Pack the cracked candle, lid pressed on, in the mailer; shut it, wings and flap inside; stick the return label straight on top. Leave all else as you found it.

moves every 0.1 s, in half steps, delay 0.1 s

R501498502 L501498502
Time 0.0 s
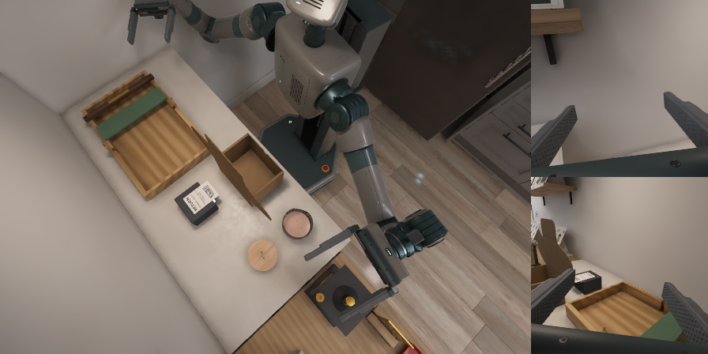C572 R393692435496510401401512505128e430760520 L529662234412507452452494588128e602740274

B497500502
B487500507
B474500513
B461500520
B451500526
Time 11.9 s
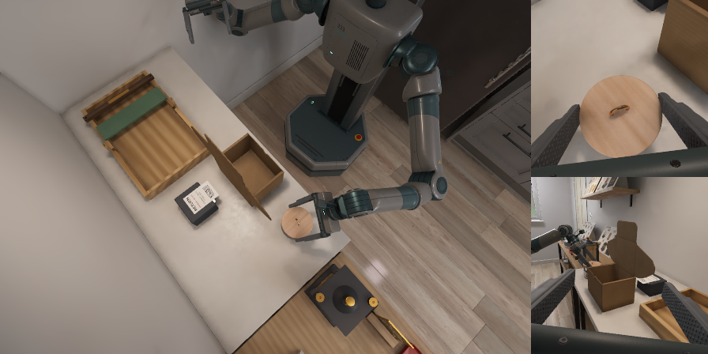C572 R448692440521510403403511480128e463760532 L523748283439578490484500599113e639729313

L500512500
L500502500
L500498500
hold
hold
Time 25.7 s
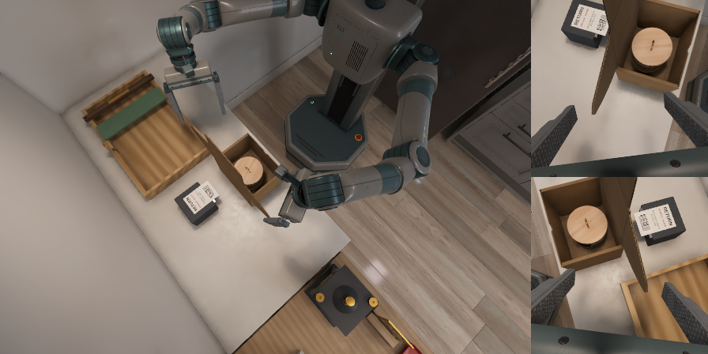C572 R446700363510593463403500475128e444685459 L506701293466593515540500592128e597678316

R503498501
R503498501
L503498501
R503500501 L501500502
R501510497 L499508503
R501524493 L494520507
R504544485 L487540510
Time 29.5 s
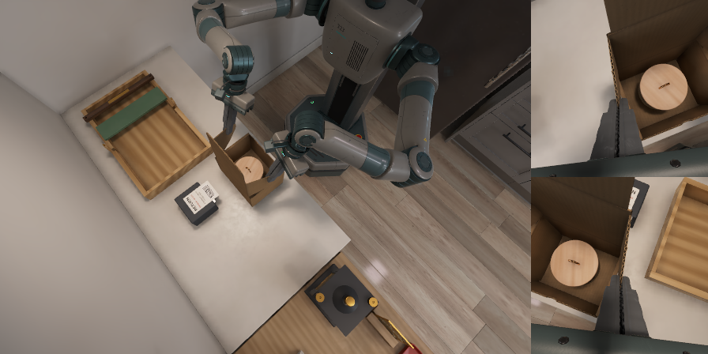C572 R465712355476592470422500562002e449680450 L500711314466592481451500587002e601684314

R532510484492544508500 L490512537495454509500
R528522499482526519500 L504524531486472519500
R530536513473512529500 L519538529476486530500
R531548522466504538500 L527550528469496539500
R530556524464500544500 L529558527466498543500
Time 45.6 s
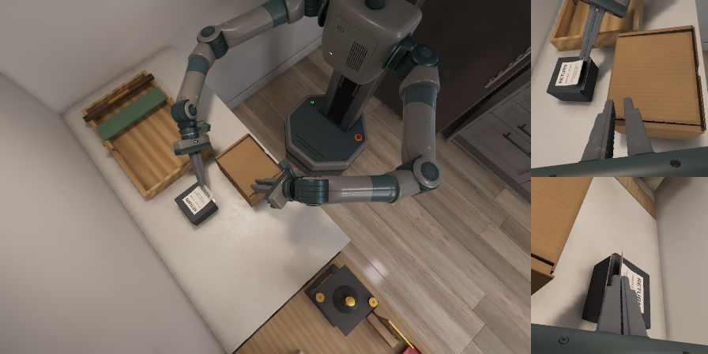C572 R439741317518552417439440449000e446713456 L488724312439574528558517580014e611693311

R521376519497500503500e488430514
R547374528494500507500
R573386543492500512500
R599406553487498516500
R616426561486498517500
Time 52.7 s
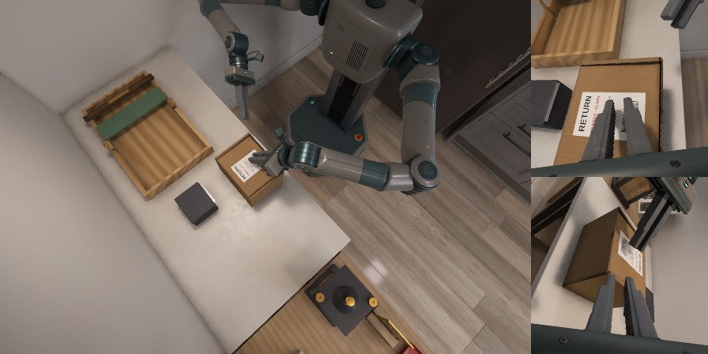C572 R478725376510542410451423459014e438704515 L485729339439574528558517580014e610693311

R492482523500500500540 L561462474500500500540
R488476533500500500537 L585448464500500500540e572478491
R484472539 L601436457
R483470542 L603434456
R486474534 L589444464
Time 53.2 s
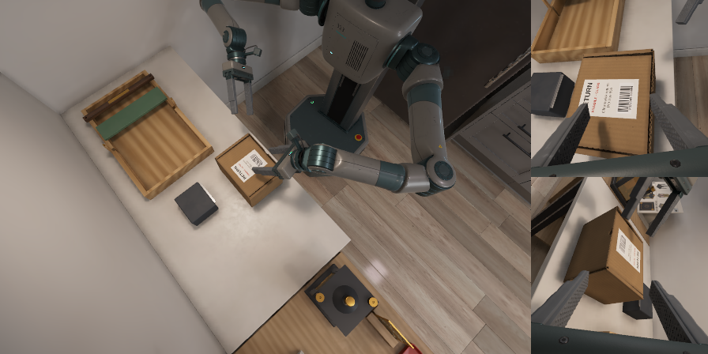C572 R476722380510542410451423459090e439702520 L497722333439574528557518580089e621690309

R491482524 L564460472
R495490513 L539478483
hold
hold
hold
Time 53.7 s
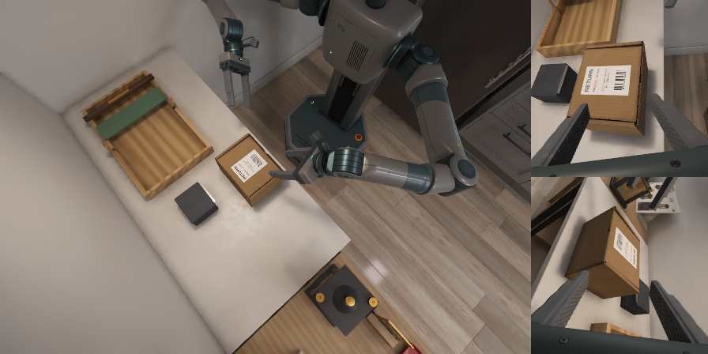C572 R474719385510542410451423459090e441699526 L509715328439574528558517580089e633688309

hold
hold
hold
hold
hold
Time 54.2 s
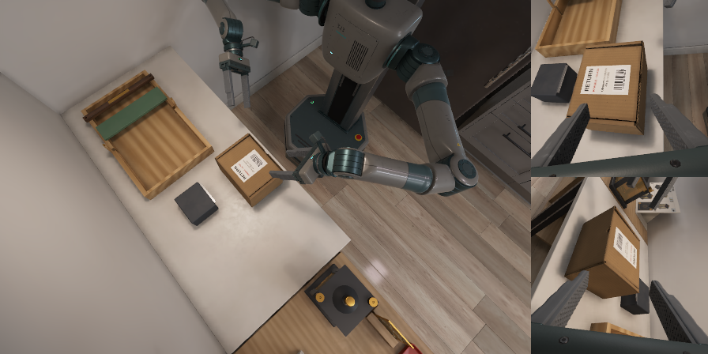C572 R474719385510542410451423459090e441699526 L509715328439574528558517580089e633688309

hold
hold
hold
hold
hold
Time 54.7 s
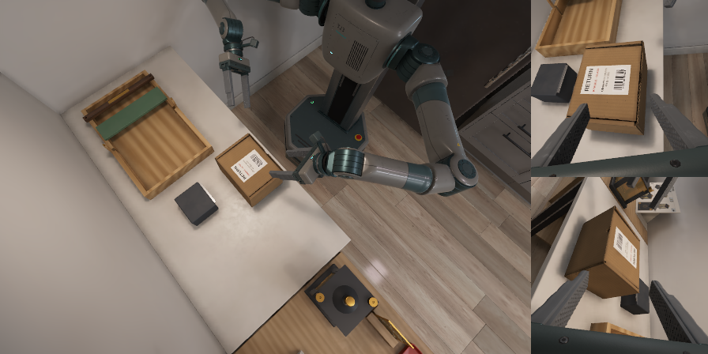C572 R474719385510542410451423459090e441699526 L509715328439574528558517580089e633688309

done
